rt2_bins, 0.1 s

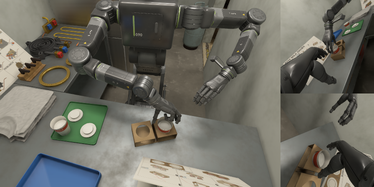R 451 144 104, 34 6 -94, -19 98 0, 95, tips 15 -8 124, 24 103 125, 7 101 126, -10 41 65, -22 39 59. L 329 309 153, 29 -28 -91, -65 64 -41, 89, tips 15 5 124, 21 -99 125, 4 -99 125, -13 -99 122, -27 -96 106. Base. Camera 851 85 763, -64 -10 -76, -15 99 0

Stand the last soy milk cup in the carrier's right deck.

0 129 120 136 128 128 127 4 128 128 128 128 128 128 128 128 128 128 128 128 128 128 128 128 128 128 128 128 128 18 128 128 128 128 128 128 128 128 128 128 128 128 128 128 128 128 128 128
